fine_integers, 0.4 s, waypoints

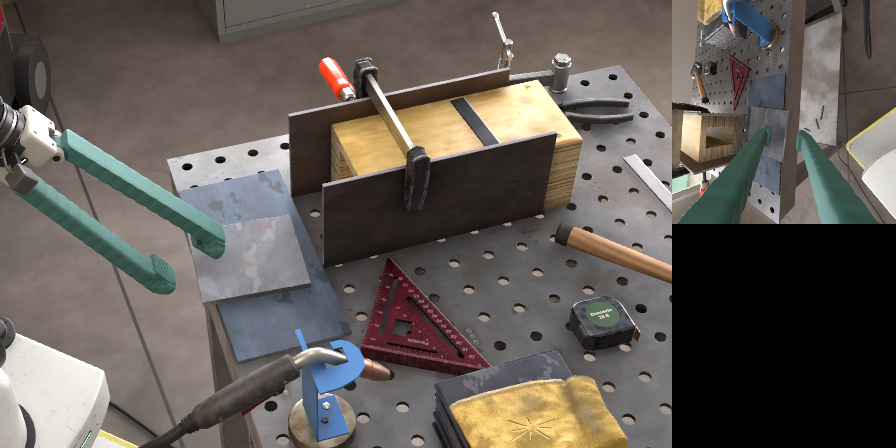R 424 156 33, 46 38 -80, -61 -52 -60, 63. Camera 1058 -678 1123, -31 64 -71, 90 44 0
42422,15619,3264,-23020,10693,-3584,6254

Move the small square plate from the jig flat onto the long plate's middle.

41519,15189,10264,-24306,11238,-2864,9954
